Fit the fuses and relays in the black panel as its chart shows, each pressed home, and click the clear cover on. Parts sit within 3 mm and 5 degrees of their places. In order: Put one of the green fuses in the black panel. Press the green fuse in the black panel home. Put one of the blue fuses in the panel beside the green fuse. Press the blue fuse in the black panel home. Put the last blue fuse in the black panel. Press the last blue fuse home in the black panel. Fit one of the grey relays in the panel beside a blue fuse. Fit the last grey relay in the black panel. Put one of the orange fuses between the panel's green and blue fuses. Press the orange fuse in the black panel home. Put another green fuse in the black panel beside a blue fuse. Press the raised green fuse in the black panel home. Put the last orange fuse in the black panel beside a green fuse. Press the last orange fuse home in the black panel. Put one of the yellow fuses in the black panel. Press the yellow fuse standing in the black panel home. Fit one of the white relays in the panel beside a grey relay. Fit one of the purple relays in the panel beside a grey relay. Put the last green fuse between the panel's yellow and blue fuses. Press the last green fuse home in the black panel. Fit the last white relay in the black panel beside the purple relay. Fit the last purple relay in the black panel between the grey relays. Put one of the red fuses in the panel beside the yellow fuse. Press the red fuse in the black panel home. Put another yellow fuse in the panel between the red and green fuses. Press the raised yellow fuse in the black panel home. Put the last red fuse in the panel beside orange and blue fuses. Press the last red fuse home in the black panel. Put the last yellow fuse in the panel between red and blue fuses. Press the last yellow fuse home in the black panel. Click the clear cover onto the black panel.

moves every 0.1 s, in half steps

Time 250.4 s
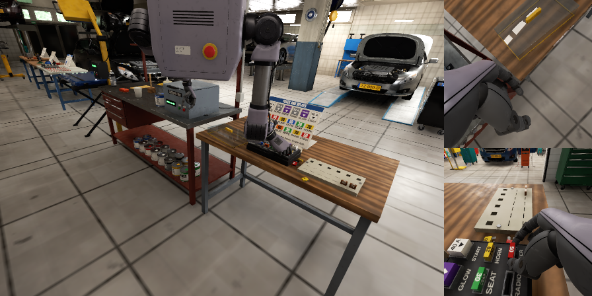C527 R597640516544582537558505419011t514530624i522567626m505545562r488543556l472541551e535578447 L439603608459582460428444460024t515480624i523427625m505456574r489460566l473462559e439535542

R498502498t500499500i500501500
R498496498
R500482500t500499500i500500499
R500468500i500500499
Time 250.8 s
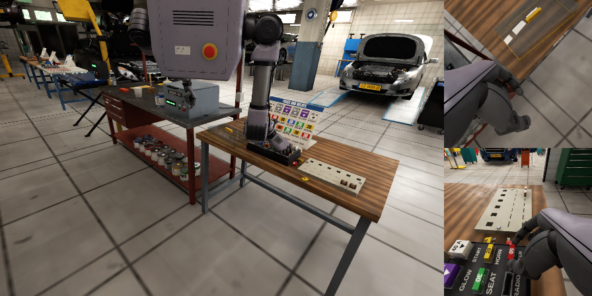C527 R596637516544582537558506419014t514528624i522569626m505545562r488543556l472541551e535578446 L439603608459582460428444460024t515480624i523427625m505456574r489460566l473462559e439535542

R500476500t500495500i500504500m500500501
Rt501495500i500503500m500499505r500498505l500498504
R500500500i500501500m500499506r500497506l500499504
Rm500500506r500498508l500499504
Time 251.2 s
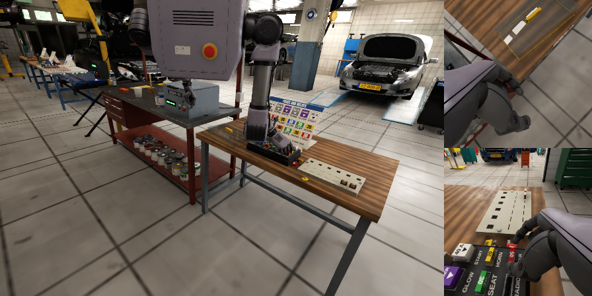C527 R596635516544582537558506419020t515523624i523571626m505544568r489540561l472539555e534578445 L439603608459582460428444460024t515480624i523427625m505456574r489460566l473462559e439535542

Rt501501501i500498500m500499507r500499506l500498506
R500498500498502502500t500505501i499495500r500500504
R502498502495504507500t500508500i499492500l500499503
R505498503494504511500t500510500i499490500
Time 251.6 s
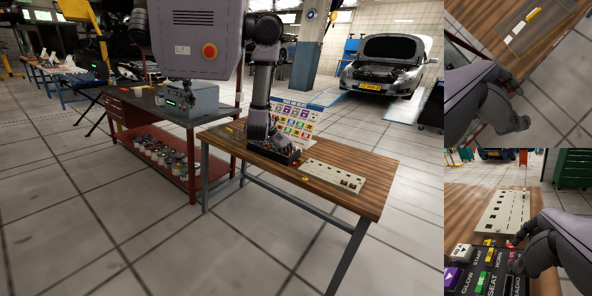C527 R596635516541584534556506418010t515529624i522565626m505543574r489540566l473537560e535578446 L439603608459582460428444460024t515480624i523427625m505456574r489460566l473462559e439535542

R505498503492504512500t500505500i499492500
R504498501490506512500t500503500
R504498501490506514500t500502500
R505498503492506514500t501507498i500493498l500500499
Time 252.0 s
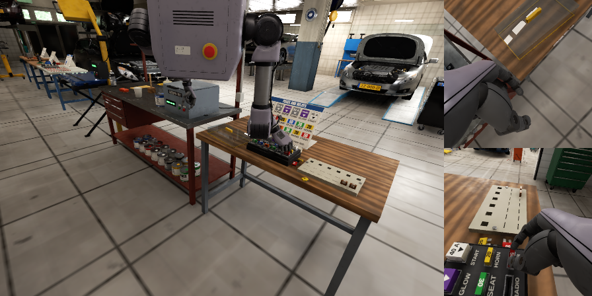C527 R597634516534590527552506415002t515534624i521558626m505543574r489540566l473538560e539578450 L439603608459582460428444460024t515480624i523427625m505456574r489460566l473462559e439535542

R503498504492506512500t500501500i500498500l500500499
R502498502492504512500t500501500i500499500l500500501
R502498502494502509500t500508498i499493497m500500499r500500499l500500499
R502506500497502505500t500500501i500501500m500500501r500500501l500500501
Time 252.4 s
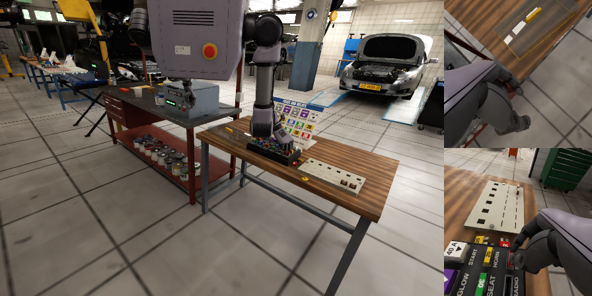C527 R598634516528594522550506413000t515539623i521552624m505543573r489540565l473538559e542578453 L439603608459582460428444460024t515480624i523427625m505456574r489460566l473462559e439535542

R500514500t500499501r500500501
R500514500l500500501
R500516500
R500520498t499498500i500502501
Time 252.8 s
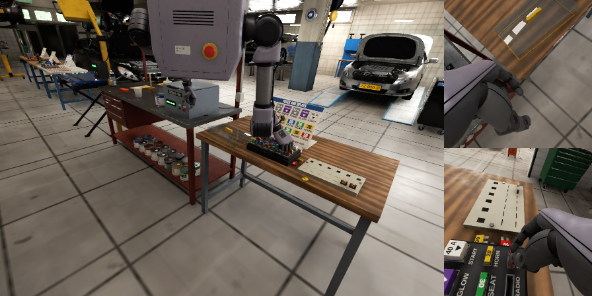C527 R598636517528593522549506413000t515538624i521554624m505543575r489540566l473538560e542577454 L439603608459582460428444460024t515480624i523427625m505456574r489460566l473462559e439535542

R498520498t499498500
R498516498t499497500
Ri500503501
R498514498t498495501
Rt498495502
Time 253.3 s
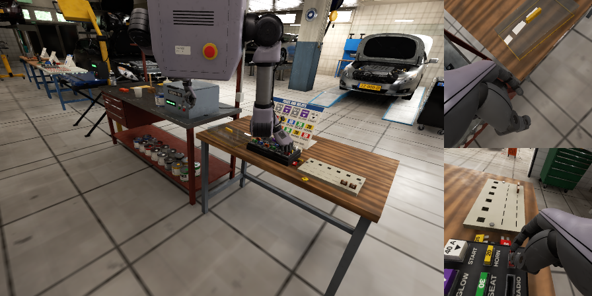C527 R598637516528593522549506413000t516538623i521556625m505543575r489540566l473538560e542577454 L439603608459582460428444460024t515480624i523427625m505456574r489460566l473462559e439535542

R498512498i500502501
R498506498t498492501i500505501
R498496498t499485501i501512501
R498482500t499482501i501516500
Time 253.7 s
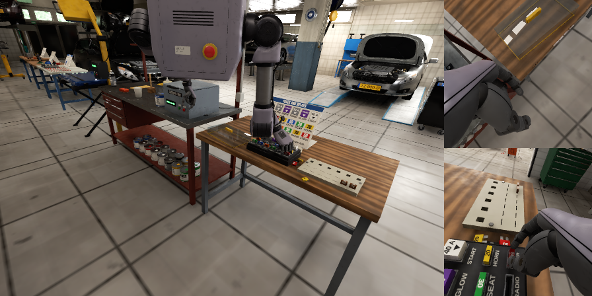C527 R597636516528594522549506413009t515529624i522564626m505543575r489540566l473538560e542578454 L439603608459582460428444460024t515480624i523427625m505456574r489460566l473462559e439535542

R501470496500496500500i501512499
R515484462496476499500t500494500i501507500
R527506426491452498500
R533518404489438496500i500501500
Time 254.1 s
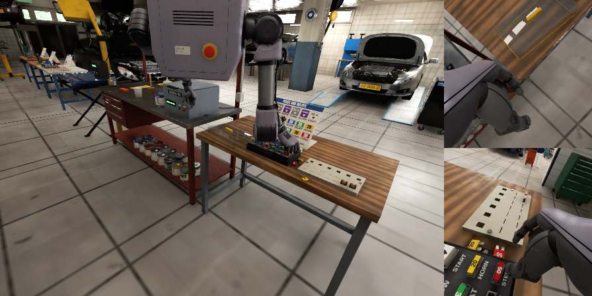C527 R601634506523594524569502427023t515520625i523573626m505543575r489540566l473538560e544577442 L439603608459582460428444460024t515480624i523427625m505456574r489460566l473462559e439535543

R538520399487430498500
R538518403486428501500
R537516405486426503500
R534516410485426505500
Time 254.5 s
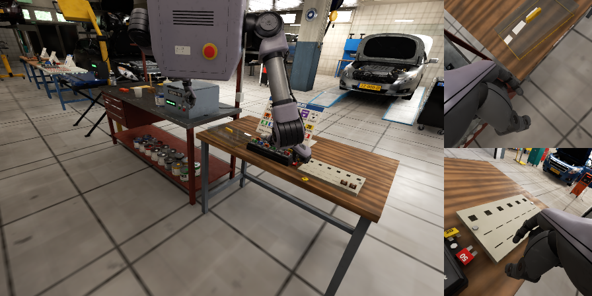C527 R609638485509597522596497474023t515520625i523573625m505543575r489540566l473538560e555565411 L439603608459582460428444460024t515480624i523427625m505456574r489460566l473462559e439535543

R533516416485432509500
R526512436489446508500
R516508458493464507500
R506506480497482505500
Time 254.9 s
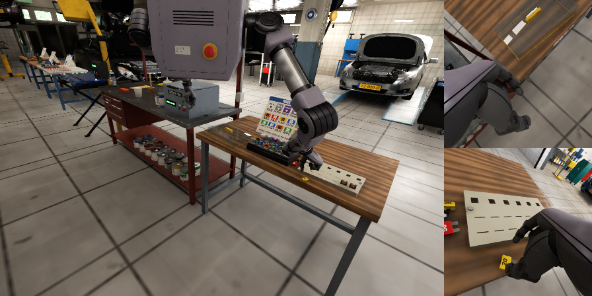C527 R613641472497599515600502510023t515520625i523573625m505543575r489540566l473538560e570549397 L439603608459582460428444460024t515480624i523427625m505456574r489460566l473462559e440535543

hold
R500500498
R500500500500500500500
R500504500
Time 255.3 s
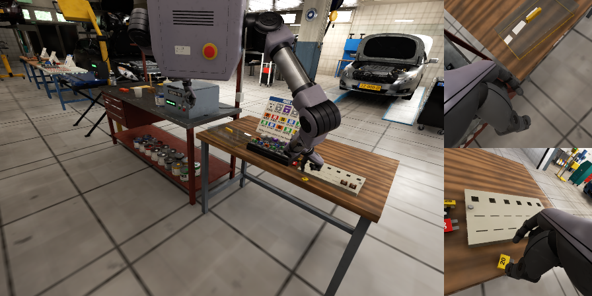C527 R613641472496599515599502511023t515520625i523573625m505543575r489540566l473538560e571548396 L439603608459582460428444460024t515480624i523427625m505456574r489460566l473462559e439535543

R502522500
R500542498500498500500
R498548500
R498544500
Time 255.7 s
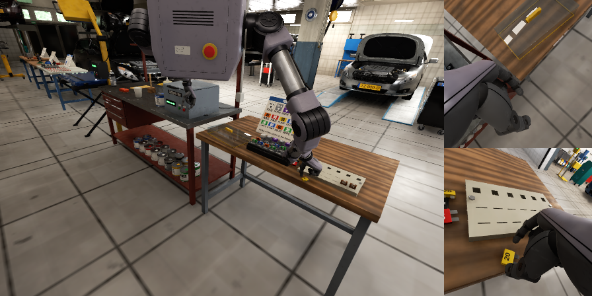C527 R613649472496599515599502512023t515520625i523573625m505543575r489540566l473538560e567553399 L439603608458582460428444460024t515480624i523427625m505456574r489460566l473462559e440535542

R500534500
R500524498
R500516500
R500514500
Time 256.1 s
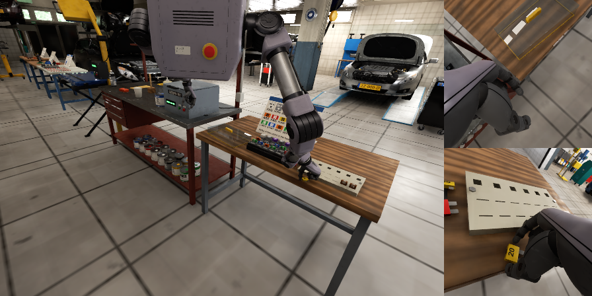C527 R613654472496599515599502512023t515520625i523573625m505543575r489540566l473538560e564557402 L439603608459582460428444460024t515480624i523427625m505456574r489460566l473462559e440535542

R500508500
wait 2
Rt500504500i500498501
Rt500506500i500497501
Ri500496501
